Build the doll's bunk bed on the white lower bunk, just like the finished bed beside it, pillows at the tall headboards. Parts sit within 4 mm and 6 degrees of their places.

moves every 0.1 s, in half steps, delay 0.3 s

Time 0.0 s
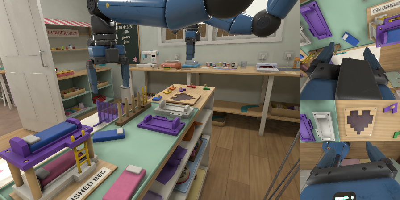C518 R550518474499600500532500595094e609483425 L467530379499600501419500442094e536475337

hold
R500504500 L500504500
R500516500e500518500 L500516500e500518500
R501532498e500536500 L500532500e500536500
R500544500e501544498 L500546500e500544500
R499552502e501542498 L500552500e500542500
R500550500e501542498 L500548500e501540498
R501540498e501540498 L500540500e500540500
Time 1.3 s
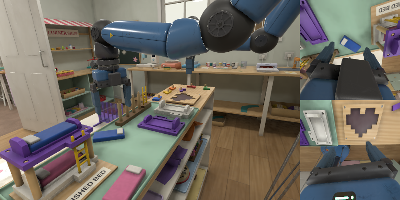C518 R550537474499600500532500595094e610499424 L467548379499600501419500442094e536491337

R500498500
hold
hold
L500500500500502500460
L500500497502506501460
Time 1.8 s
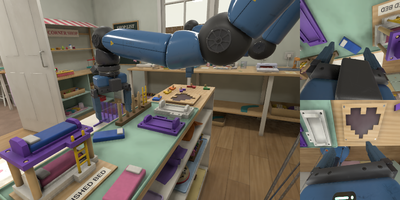C518 R550540474499600500532500595094e609505425 L467552379499600501419500442094e536497337

L502502494502514501460
L505504488504530501500
L506504484507544504500
L507504480507552504464
L507504477509556502500
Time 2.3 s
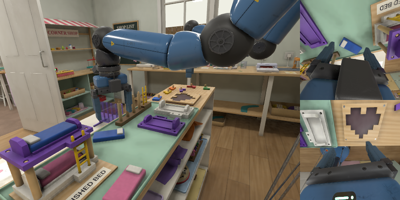C518 R550540474499600500532500595094e609505425 L467552378499600502414500449090e536498336

L507504477510558503500
L508506478510558503500
L508504478509558505500
L510504477509560505500
L510504477507560504500
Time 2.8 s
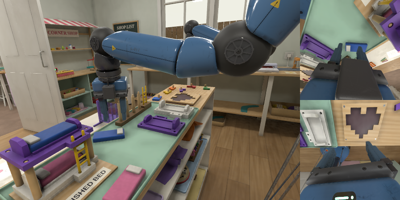C518 R550540474499600500532500595094e609505425 L469553372499599512400499499047e540502330

L510506477507558504500
L508506478509558505500
L508504475509558505500
L510504477510558506500
L510504477509558508500
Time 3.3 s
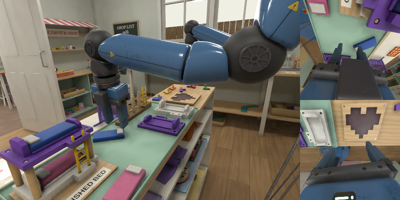C518 R550540474499600500532500595094e609505425 L472555366504598519415493553047e543504325

L510504477508558509500
L508504475509558511500
L508506475511558512500
L508506475510558513500
L508504478511556515500
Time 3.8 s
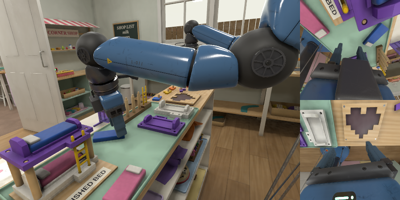C518 R550540474499600500532500595094e609505425 L474556358509596525462480591047e545506320

L507504477511556515500
L508504475511556515500
L510504477513556516500
L508504478513556519500
L507504477514554520500
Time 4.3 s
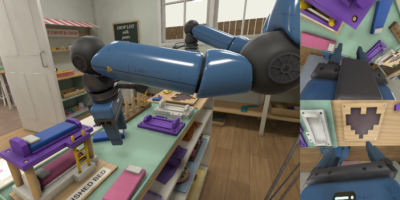C518 R550540474499600500532500595094e609505425 L476557352510595529513469594047e547507317

L507504477514554520500
L507504477514554520500
L508504478514554520500
L508504478516552522500
L508504478517552520500
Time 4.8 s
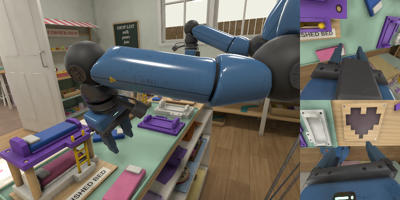C518 R550540474499600500532500595094e609505425 L478559345511592537567466565047e551509313

L508504478517554520500
L507504477517554523500
L508504478517552523500
L510504477516552522500
L510502477516552522500
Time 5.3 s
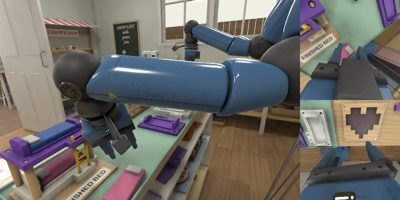C518 R550540474499600500532500595094e609505425 L480560340514588545594474523047e552509311

L507502480516548519500
L507504482514544517500
L506502487510532513500
L505500491506518508500
L503500497503508503500
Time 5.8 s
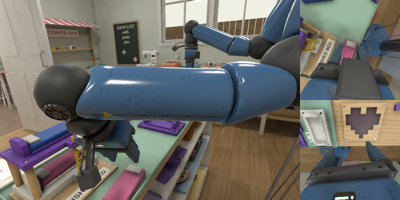C518 R550540474499600500532500595094e609505425 L482561334520584551596494473047e551509308

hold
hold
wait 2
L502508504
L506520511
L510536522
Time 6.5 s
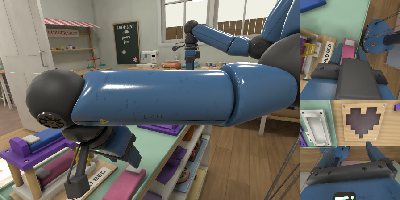C518 R550540474499600500532500595094e609505425 L483561332522583552592500461047e550508307

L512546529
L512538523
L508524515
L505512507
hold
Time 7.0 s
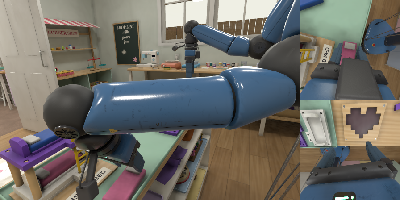C518 R550540474499600500532500595094e609505425 L485570337522583552592500461047e551509309

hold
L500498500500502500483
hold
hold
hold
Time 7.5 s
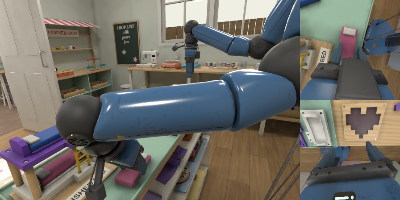C518 R550540474499600500532500595094e609505425 L486572339522583552592500461047e552509309

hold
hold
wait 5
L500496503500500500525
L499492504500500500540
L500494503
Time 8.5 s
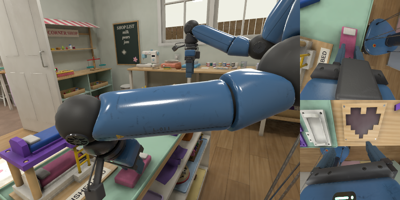C518 R550540474499600500532500595094e609505425 L486572339523583552592500460030e552509309

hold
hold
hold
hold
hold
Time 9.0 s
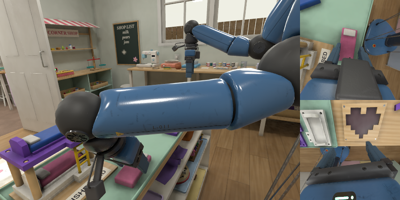C518 R550540474499600500532500595094e609505425 L486571339523583552592500460070e552509309

L499498507
L498500514499498502500
L500506521
L503514524
L503514518
L502512513
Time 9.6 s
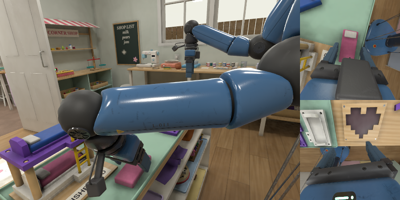C518 R550540474499600500532500595094e609505425 L486572342522583551592500461070e552509310

hold
L502502501
L501500498500500500474
hold
hold
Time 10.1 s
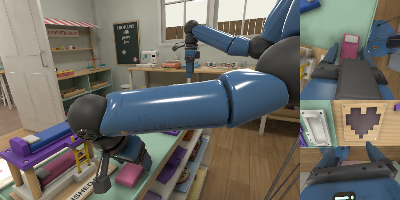C518 R550540474499600500532500595094e609505425 L486574345522583551592500461070e552509311

hold
hold
hold
hold
hold
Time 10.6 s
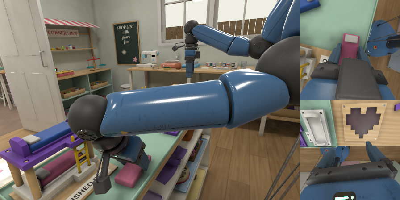C518 R550540474499600500532500595094e609505425 L487574345522583551592500461053e552509311

L499488502500498500500
L502474507500496500500
L511460528500486500500
L519454551502474501500
L528464574503466500500
L531476590501462498500
L533484597500460500500
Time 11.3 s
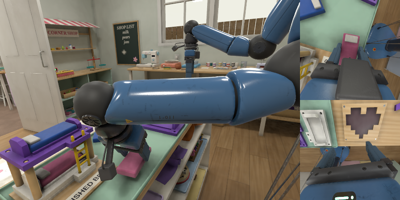C518 R550540474499600500532500595094e609505425 L488568349517583553595500469053e555510311

L534488595502460501500
L534490595503462500500
L534490595501462498500
L533488594500460500500
L534490595502460501500
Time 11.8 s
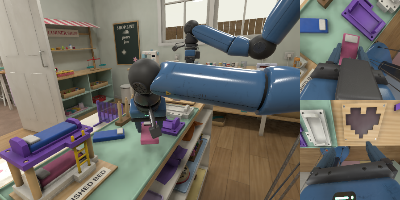C518 R550540474499600500532500595094e609505425 L498562377495583555600500509053e574513312

L534490595502462501500
L534490592500462500500
L534488592500460500500
L535490594501460498500
L535490594501462498500
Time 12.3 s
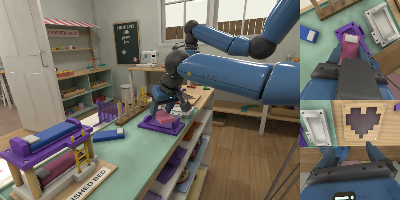C518 R550540474499600500532500595094e609505425 L507559401477583550591500541053e576513313

L535488591500462500500
L536490589500460500500
L535496588501460498500
L530508576501464498500
L523518556500472500500
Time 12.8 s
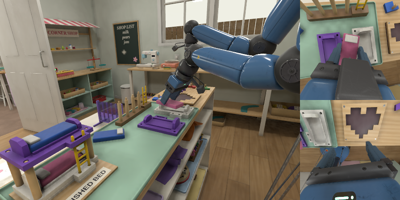C518 R550540474499600500532500595094e609505425 L516557427459583538569501572053e572511328

L514524530500482500500
L506524508
L501514498
hold
hold
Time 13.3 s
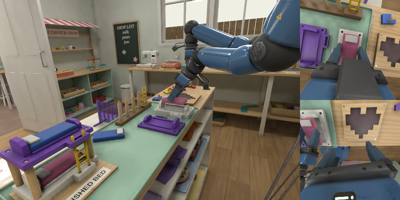C518 R550540474499600500532500595094e609505425 L523561442451583526548501588053e571504349

hold
hold
L497500503
L495500503
L497504500
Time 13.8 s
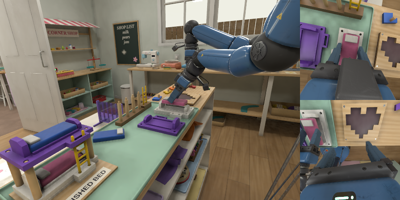C518 R550540474499600500532500595094e609505425 L523562442451583527548500588053e571504349

L501512498
L501520498
L502524501
L501524498
L501520498
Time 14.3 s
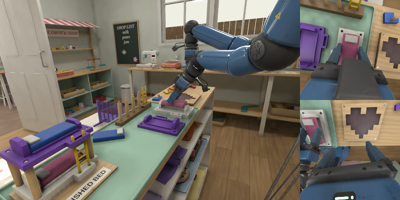C518 R550540474499600500532500595094e609505425 L522564442451583526548500588053e570503350

L500512500
hold
hold
hold
hold
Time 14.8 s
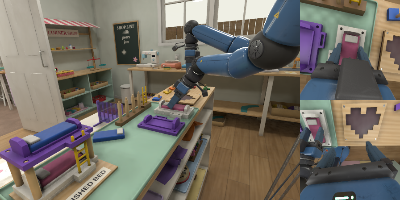C518 R550540474499600500532500595094e609505425 L522569442451583527548500588053e570503351

L500500500500500500514
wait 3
L500498500
hold
L503494497
L507486495
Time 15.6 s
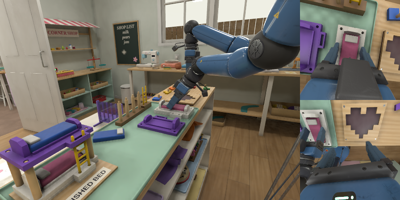C518 R550540474499600500532500595094e609505425 L522569442451583527548500588067e570503351

L510474495
L508462494
L491458495502504501500
L464458496503510503500
L439464497502512504463
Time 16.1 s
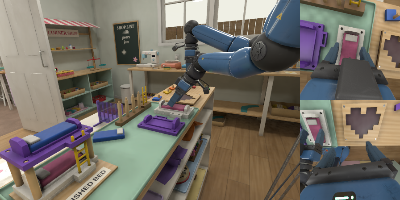C518 R550540474499600500532500595094e609505425 L524564441451583527548500588067e571504349

L419468502502514504500
L410470504503516503500
L408474505503516503500
L414476505502514504500
L424478503502512504500
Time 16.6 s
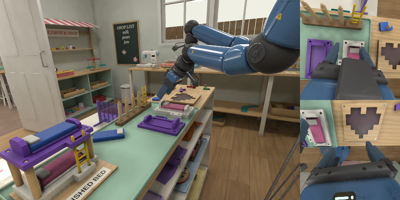C518 R550540474499600500532500595094e609505425 L509555441452581534557500582057e567504347

L442482503502510501500
L463490500502506501500
L480494499
hold
hold
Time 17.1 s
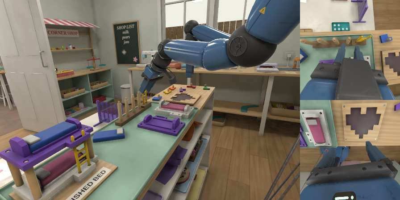C518 R550540474499600500532500595094e609505425 L488549442455579541567500574030e556500350

hold
L500498500500502500500
hold
L500500500500500500500
hold
hold
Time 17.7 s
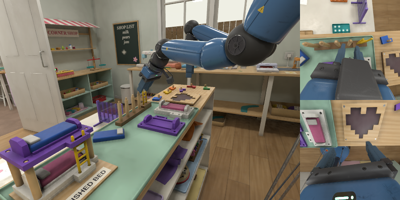C518 R550540474499600500532500595094e609505425 L487549442455579541568500574030e555500350

L495508506
L487522512
L477540520
L472550526
L476542522
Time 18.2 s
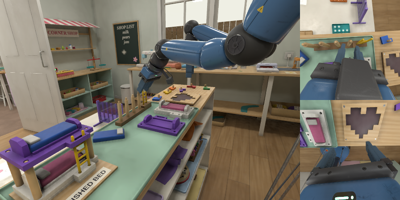C518 R550540474499600500532500595094e609505425 L486550443455579541568500574030e555499351

L485526514
L495512506
L500502500
hold
L501498498500500500477
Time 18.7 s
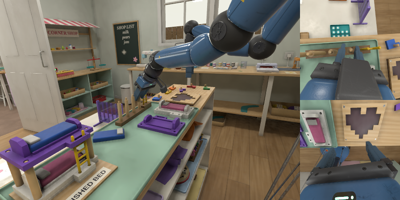C518 R550540474499600500532500595094e609505425 L480561449455579541568500574030e548491360

L500500500
hold
hold
hold
hold
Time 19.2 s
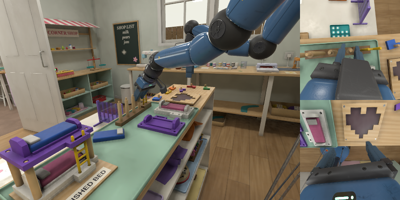C518 R550540474499600500532500595094e609505425 L480561448455579541568500574025e548491360

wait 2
L500488500
L501474498
L507454498500506500500
L515438497500512500500
L536440492500516500500
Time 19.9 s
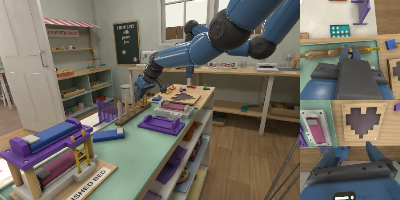C518 R550540474499600500532500595094e609505425 L480559449455579541568500574015e549492359

L559456487500520500500
L575482483500524500500
L582508481500526500500
L566532485500524500500
L542548491500518500500
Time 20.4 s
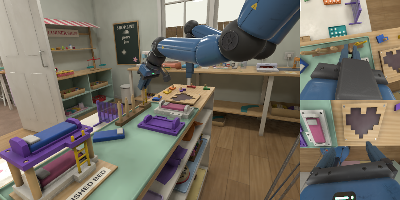C518 R550540474499600500532500595094e609505425 L488546447460579546576500565015e554499352

L521544497500510500500
L506530500
L500514500
hold
hold
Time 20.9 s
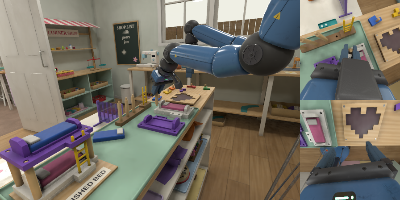C518 R550540474499600500532500595094e609505425 L503554443469579553587500550015e561505343

hold
L500500500
hold
hold
hold
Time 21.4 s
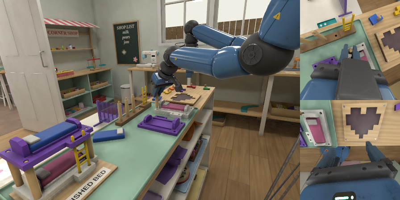C518 R550540474499600500532500595094e609505425 L503556443469579553587500550015e561505343

L500500500
L500504500
L500508500
L500510500
L501510498
L501510498
L500512500
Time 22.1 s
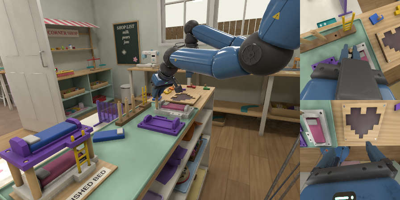C518 R550540474499600500532500595094e609505425 L503557444469579553587500550015e561505344

L500508500
hold
L500500500
hold
hold
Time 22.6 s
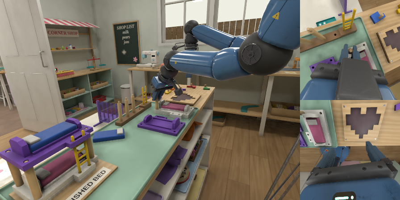C518 R550540474499600500532500595094e609505425 L503560444469579553587500550015e561505344

hold
L500500500500500500514
hold
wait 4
L503494497
L505486494
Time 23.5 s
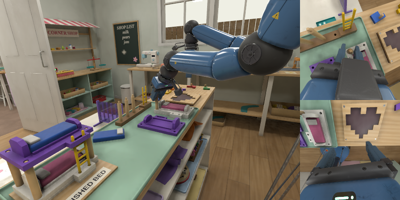C518 R550540474499600500532500595094e609505425 L503560444469579553587500550029e561504344

L506472487500498500500
L507452480500492500500
L502438473500484500500
L485440469500474500500
L458450472500464500500
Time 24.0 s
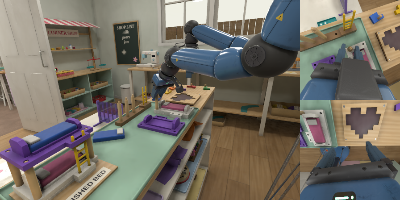C518 R550540474499600500532500595094e609505425 L504555441469579552586500551029e562505342

L430472480500454500500
L415494485500452500500
L421514487500454500500
L441526492500464500500
L470526495500478500500
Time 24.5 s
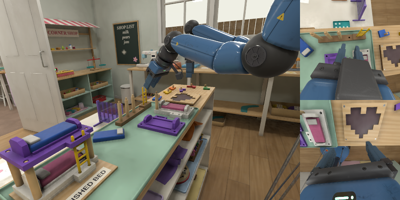C518 R550540474499600500532500595094e609505425 L490543434452579538561500579029e560504344

L490520497499490502500
hold
L501500498500500500500
hold
hold
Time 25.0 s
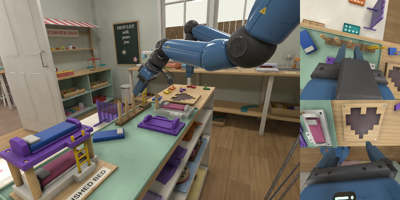C518 R550540474499600500532500595094e609505425 L482549433445579527545500589029e556501349

hold
L495510503
L485522508
L473538513
L466550518
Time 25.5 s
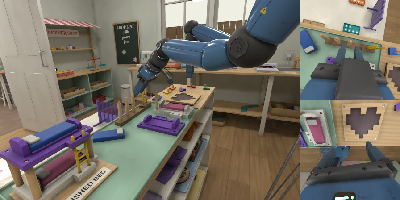C518 R550540474499600500532500595094e609505425 L481550433446579527545500589029e556501349

L471542515
L481528510
L492514503
hold
hold
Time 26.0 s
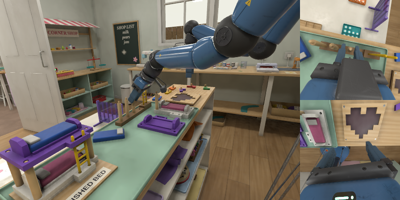C518 R550540474499600500532500595094e609505425 L474560437446579527545500589029e550495355

L501498498500498500478
hold
hold
hold
hold
